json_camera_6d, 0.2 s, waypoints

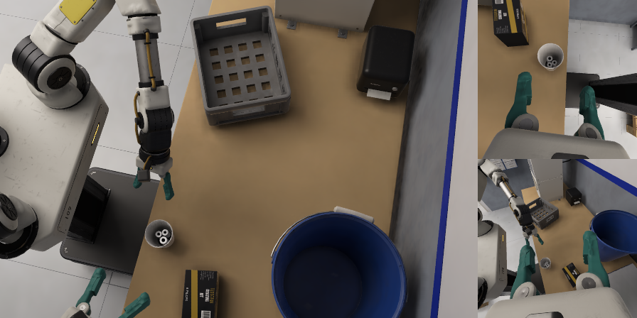R -185 204 732, 48 -62 62, 88 36 -32, 72. L -204 70 1119, -12 82 55, -92 -31 25, 72. Camera 1273, -4 -31 -95
{"right": {"position": [-0.185, 0.204, 0.732], "rotation": [0.022, -0.695, -0.718, 0.877, 0.358, -0.321], "gripper": 0.072}, "left": {"position": [-0.204, 0.070, 1.119], "rotation": [-0.377, 0.477, -0.794, -0.918, -0.307, 0.251], "gripper": 0.072}}

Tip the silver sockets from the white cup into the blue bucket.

{"right": {"position": [-0.185, 0.204, 0.732], "rotation": [0.020, -0.695, -0.718, 0.877, 0.358, -0.321], "gripper": 0.072}, "left": {"position": [-0.202, 0.093, 1.153], "rotation": [-0.211, 0.469, -0.858, -0.975, -0.160, 0.153], "gripper": 0.072}}
